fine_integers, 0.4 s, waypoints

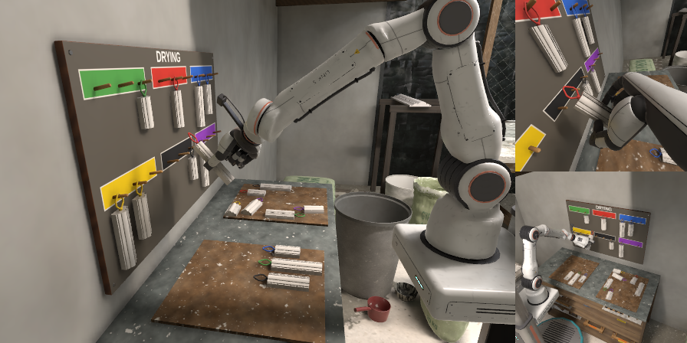R 721 -165 1095, 72 -10 -69, -13 -99 1, 25, tips 23 35 155, 24 98 156, 9 64 89, -14 61 80, -31 59 73. Base. Camera 490 741 1382, 9 -94 -32, -100 -9 -1
72068,-16509,109469,28264,-1797,12200,2542,2350,3464,15469,2394,9835,15600,920,6437,8883,-1429,6103,7965,-3107,5926,7252,0,0,0

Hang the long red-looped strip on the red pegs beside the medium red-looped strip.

76836,-17691,122170,24528,-1638,18114,992,2474,4415,15193,2533,8962,15279,922,6440,8873,-1449,6145,7922,-3025,5861,7260,3,2,0
